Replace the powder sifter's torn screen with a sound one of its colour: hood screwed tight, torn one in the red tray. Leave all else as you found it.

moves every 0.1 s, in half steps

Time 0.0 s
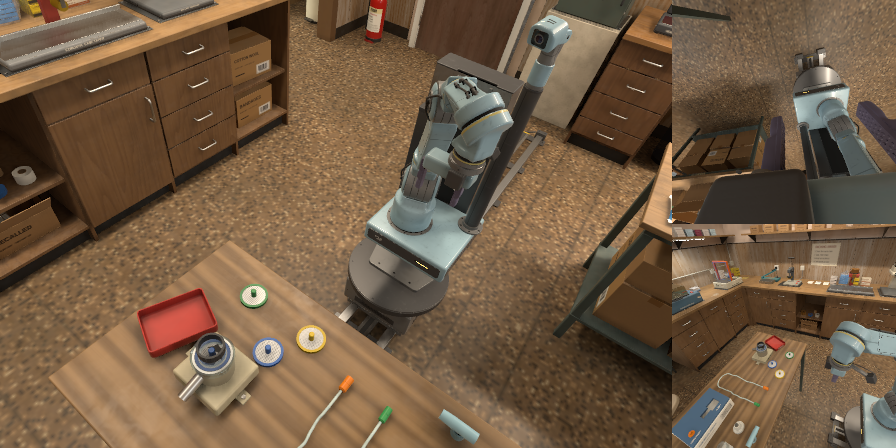C547 R572653413500600501422500562072e582636487

hold
R500498500
R500492500e500492500
R500484500e500482500
R500476500e500474500
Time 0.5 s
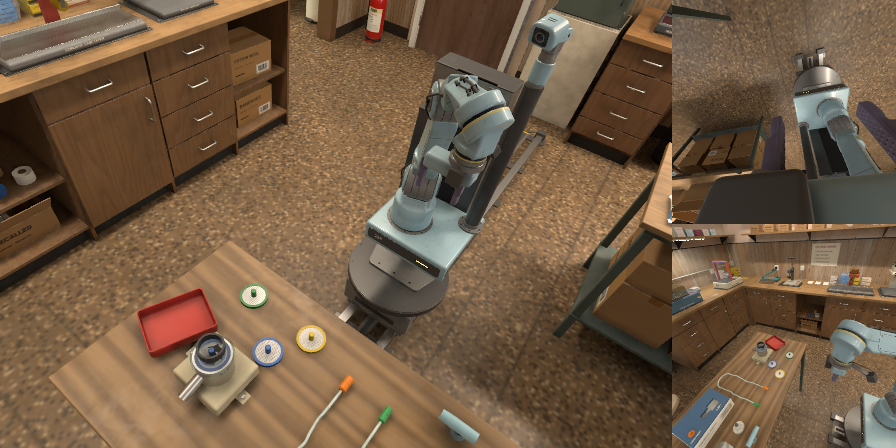C547 R572652413500600501422500562072e582635487

R500468500e500466500
R500462500e500460500
R500454500e500458497
R500448500e499460494
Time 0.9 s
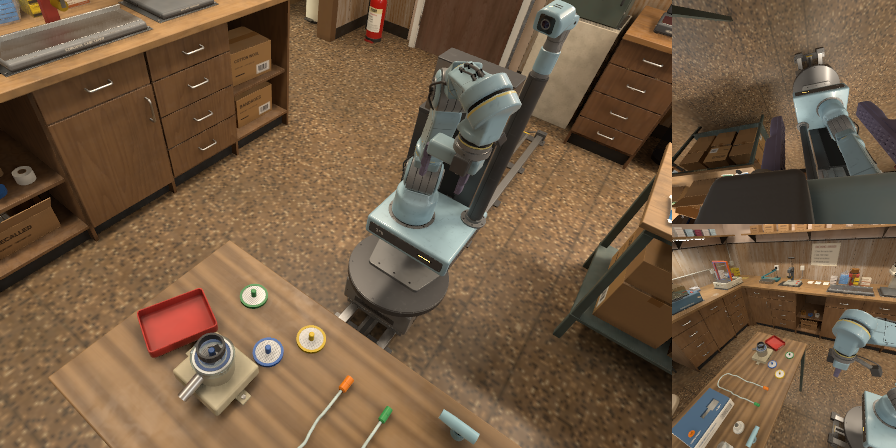C547 R572643413500600501422500562072e582627486

R500452500e499462494
R500458500e500460497
R500460500e500460500
R500460500e500460500
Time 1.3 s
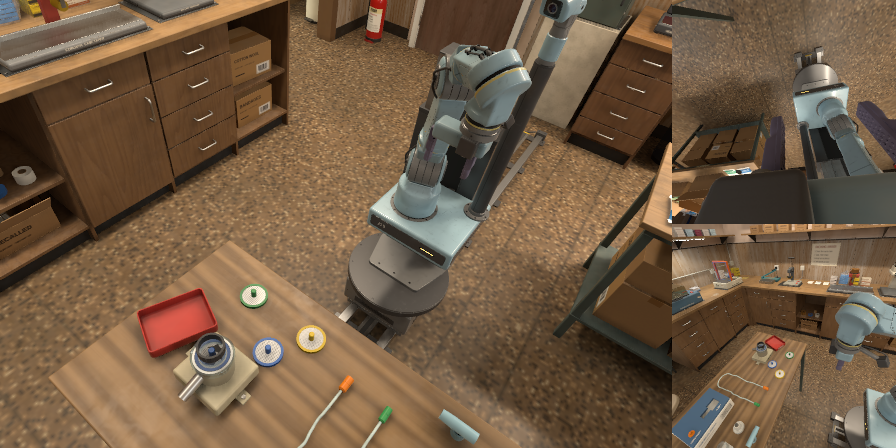C547 R572633413500600501422500562072e581618486

R500458500e500460500
R500460500e500458500
R500460500e500460500
R500460500e500460500
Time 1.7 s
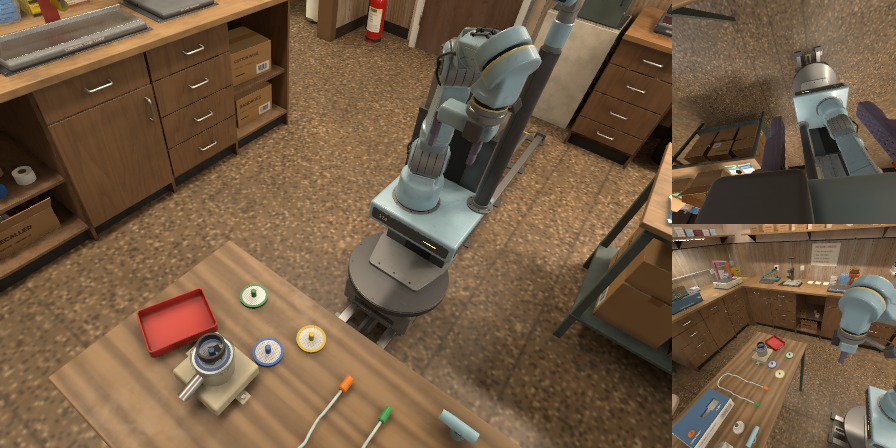C547 R572624413500600501422500562072e581609486

R500460500e500460500
R500462500e500458500
R500458500e500460500
R500458500e500460500
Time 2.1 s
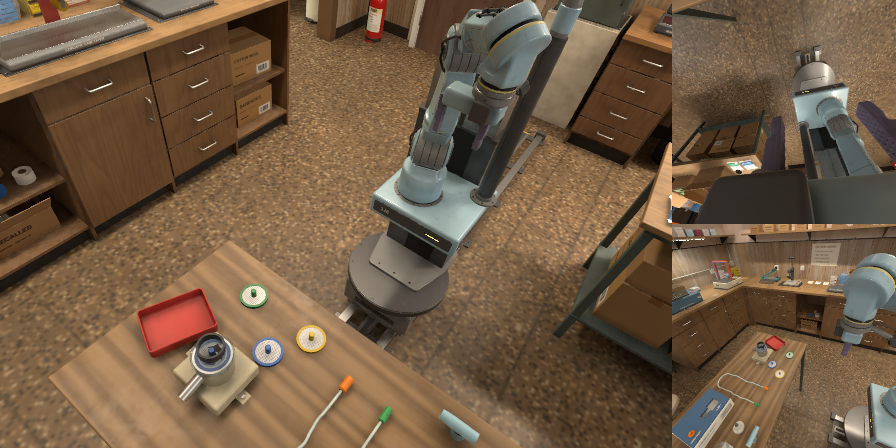C547 R572615413500600501422500562072e581601486

R500462500e500460500
R500462500e500460500
R500462500e500460500
R500462500e500460500
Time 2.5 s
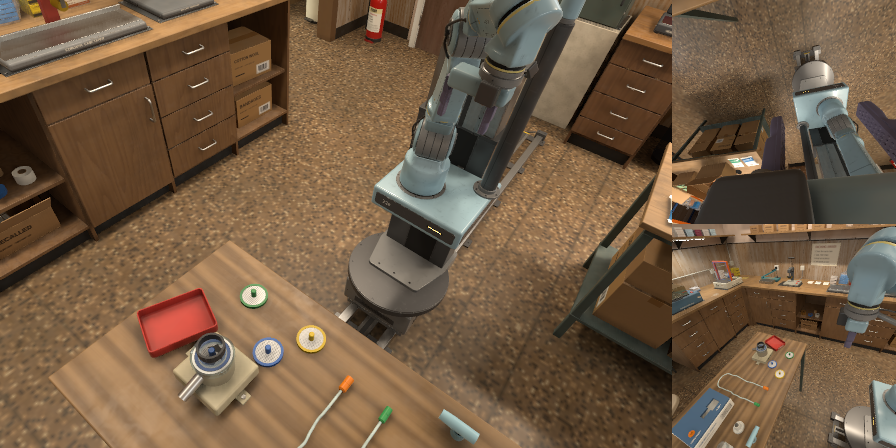C547 R572607413500600501422500562072e582592486

R500458500e500460500
R500460500e500460500
R500462500e500460500
R500460500e500460500
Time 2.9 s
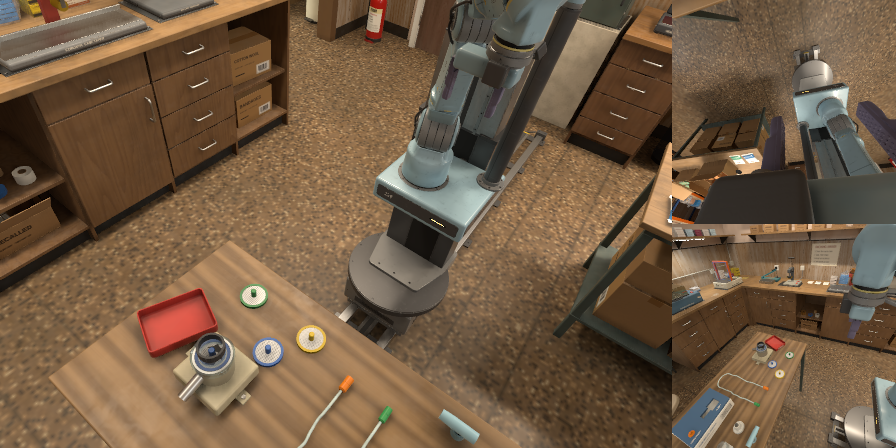C547 R572598413500600501422500562072e582583486

R500458500e500460500
R500460500e500458500
R500460500e500458500
R500460500e500460500
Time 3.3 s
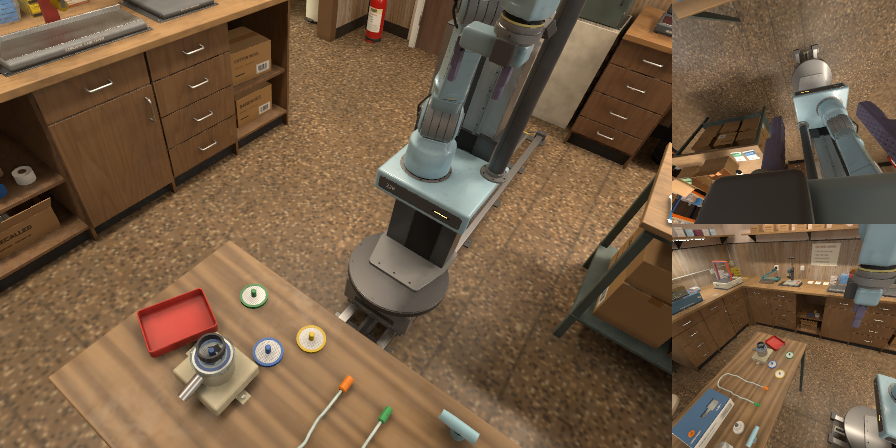C547 R572590413500600501422500562072e582575486

R500458500e500460500
R500460500e500458500
R500462500e500458500
R500464500e500458503
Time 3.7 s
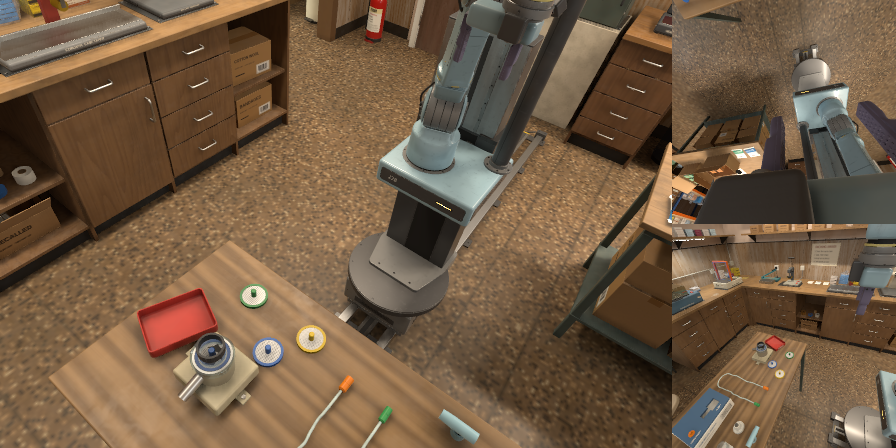C547 R572582413500600501422500562072e582566486

R500468500e501456506
R500476500e501464506
R500486500e500480503
R500494500e500494500
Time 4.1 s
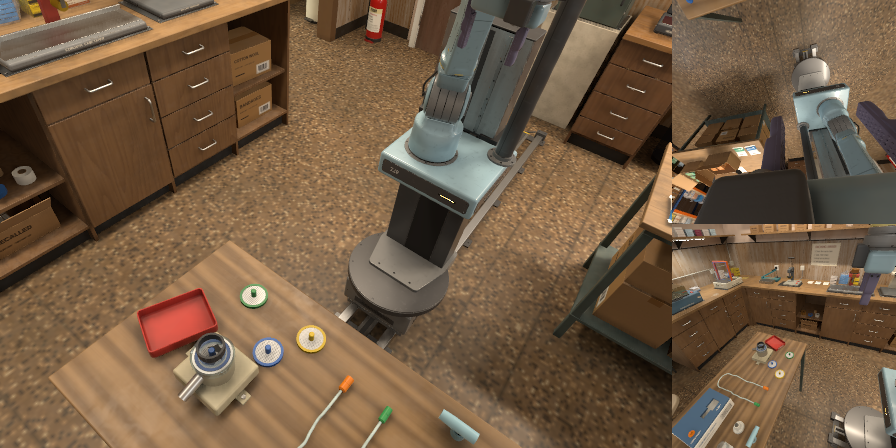C547 R572576413500600501422500562072e582558487

hold
hold
hold
B503500500
B515500500
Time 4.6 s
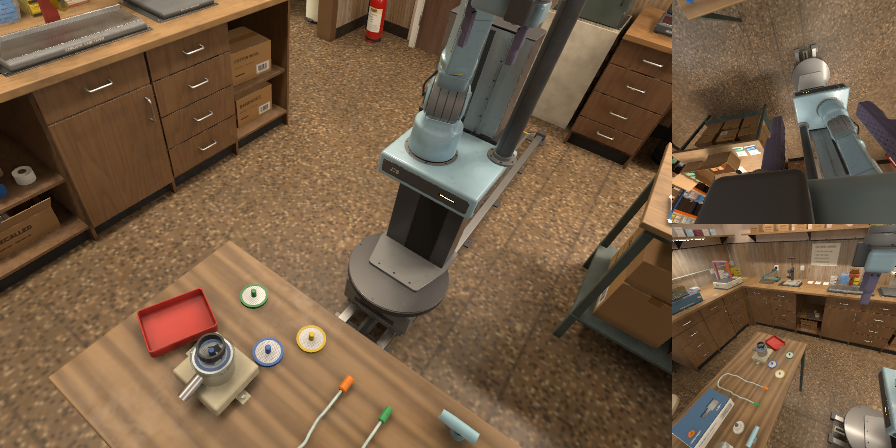C547 R572575413500600501422500562072e581558487

B530500500
B542501499
B545501499
B539500499
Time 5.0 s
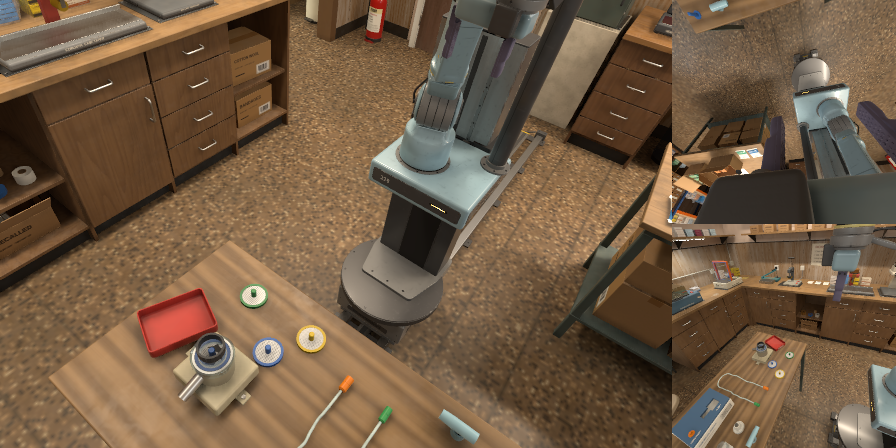C547 R562576400500600501422500562072e572558474

B523500500
hold
hold
hold
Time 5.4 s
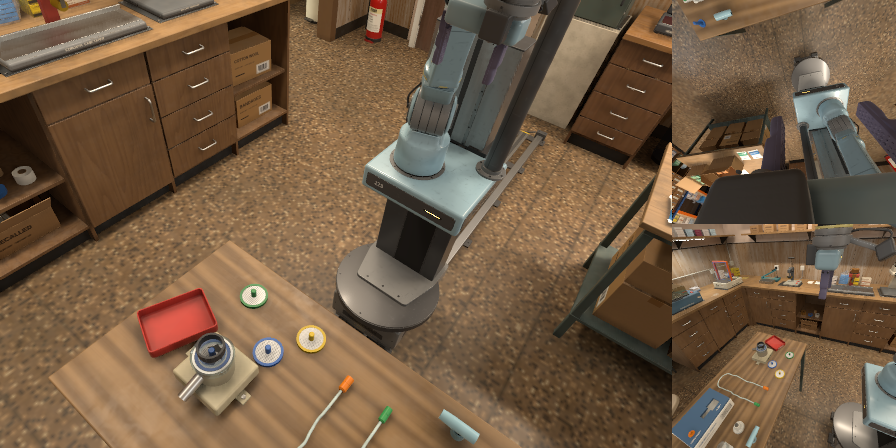C547 R559575396500600501422500562072e568558470

hold
hold
hold
hold
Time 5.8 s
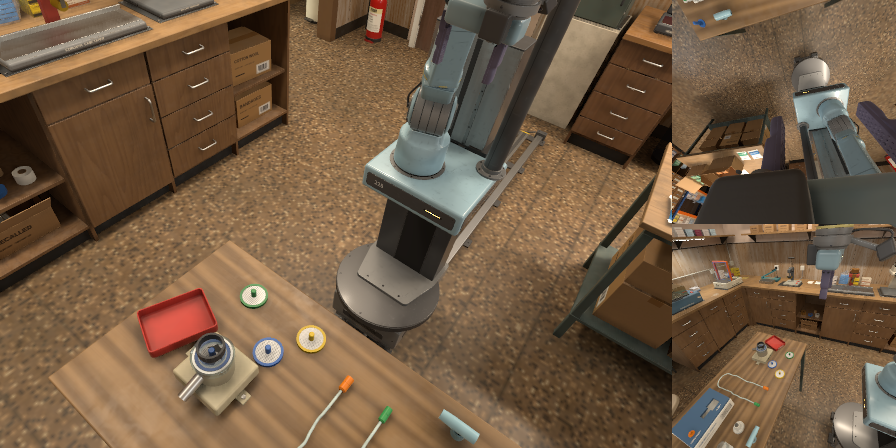C547 R559575396500600501422500562072e568558470

hold
hold
R489512494499502502500
R475528486496504502500
R456550476495508504500
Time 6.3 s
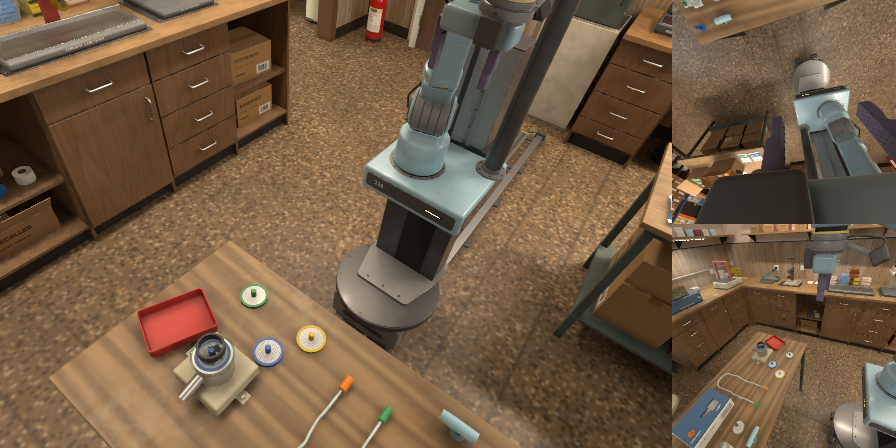C547 R556578394500600500423500563072e568558470

R439570468492510507500
R430582460491512508500
R424586458490514510500
R422588457490514510500
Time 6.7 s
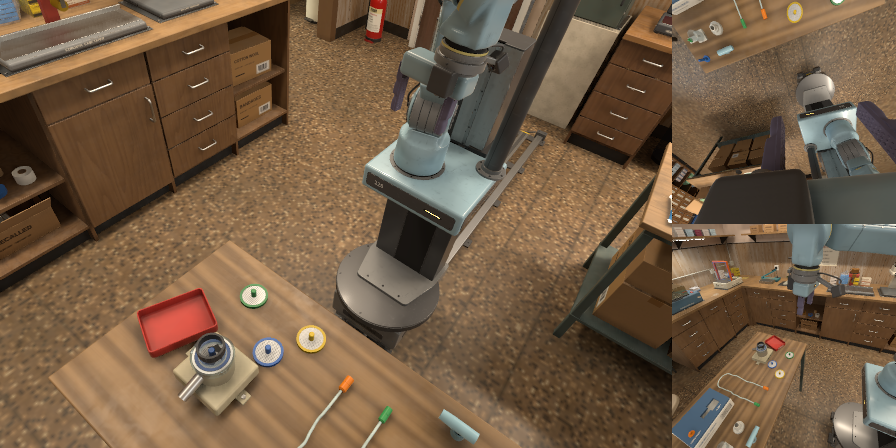C547 R542595386494600494428500570072e564559468

R420590456490514510500
R420590456490512510500
R421590459491512511500
R421590459491514511500
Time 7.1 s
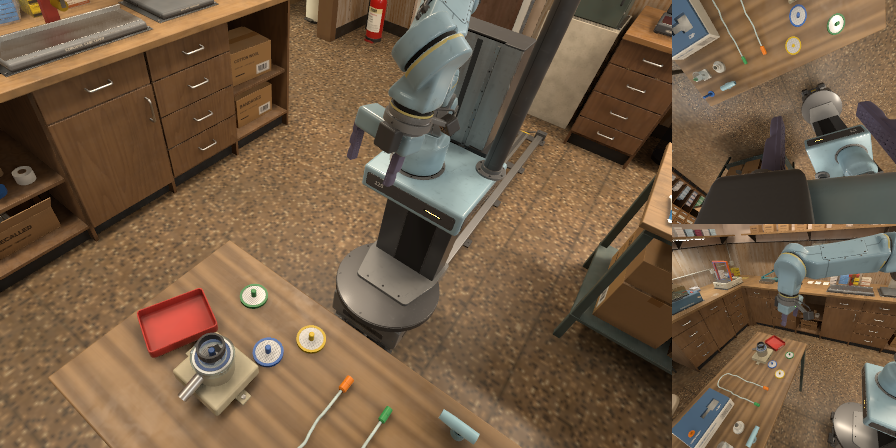C547 R525615377486598488435500576072e558563462

R419592457490514513500
R419588457490514513500
R421588459491514511500
R420590456493514512500
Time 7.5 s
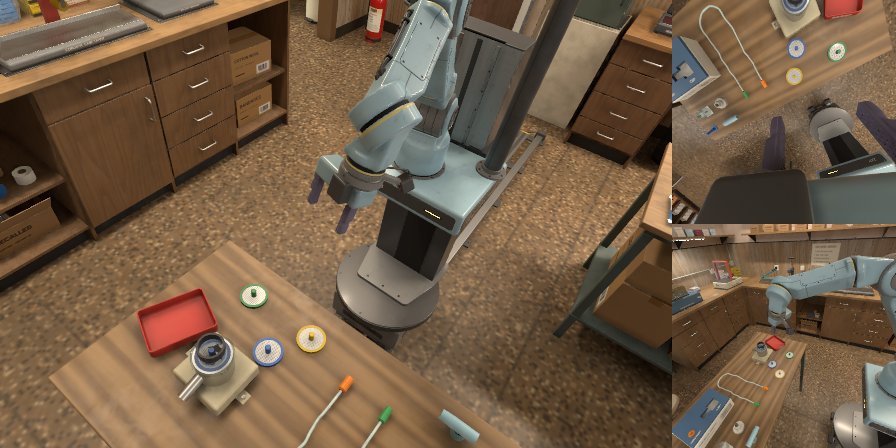C547 R508634368477596484444500583072e550571452

R419590457493512512500
R419588457493512512500
R418590459493514512500
R419590457493514512500
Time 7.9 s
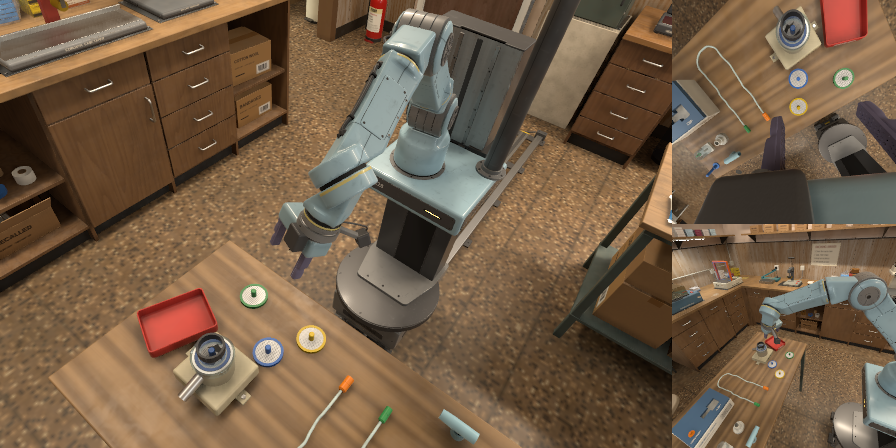C547 R491654359467593482452500588072e543584440

R422588457493512512500
R421586459495512514500
R424582458496512512500
R430574460495510509500
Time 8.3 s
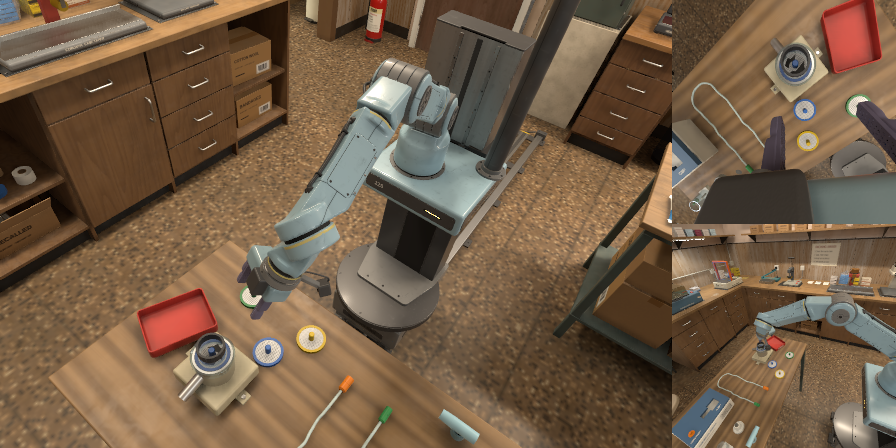C547 R475673350458589482460500592072e535602428

R434566461497506508500
R441554464498504506500
R449548468
R461534475
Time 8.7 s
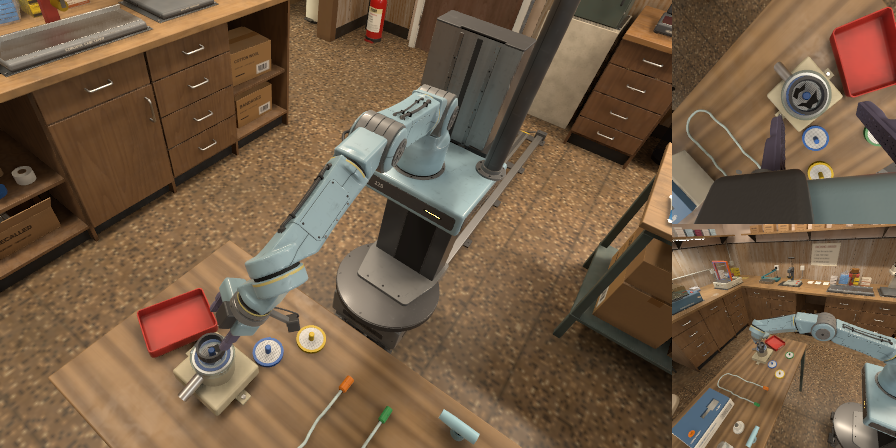C547 R462685343454587482463500593072e528625421

R474522482499500502500
R486510489
R495504496
hold
